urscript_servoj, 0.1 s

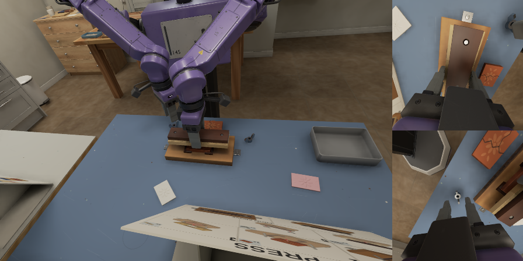R joints 143 18 39 121 -34 -56 -43, 394 -89 63, 0 0 -100, 85 53 0, 36. L joints 124 3 46 82 -24 -73 -30, 523 11 66, 0 0 -100, -98 22 0, 57. Torso joints 672. Base. Camera 953 61 508, -72 -9 -69, 1 99 -14
servoj([2.4969, 0.3058, 0.6850, 2.1157, -0.5954, -0.9856, -0.7561]) # right
rq_move(157) # right
servoj([2.1657, 0.0581, 0.8036, 1.4338, -0.4222, -1.2721, -0.5160]) # left
rq_move(100) # left
set_torso([0.672])
set_base([0.000, 0.000, 0.0000])

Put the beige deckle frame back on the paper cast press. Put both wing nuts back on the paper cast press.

servoj([2.1422, 0.0492, 0.7876, 1.4408, -0.4506, -1.2291, -0.5217]) # left
rq_move(127) # left
set_base([0.000, 0.000, 0.0005])
